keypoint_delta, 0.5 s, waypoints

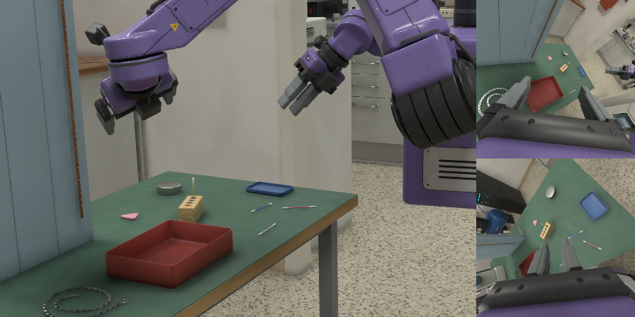R 99 300 1686, -66 73 15, 69 52 50, 26. L -168 217 1231, -14 50 86, 86 -36 35, 94. Camera 534, -1 24 97, 100 4 0

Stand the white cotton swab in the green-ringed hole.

R420568443561554498582539448 L500500500500500500500500500
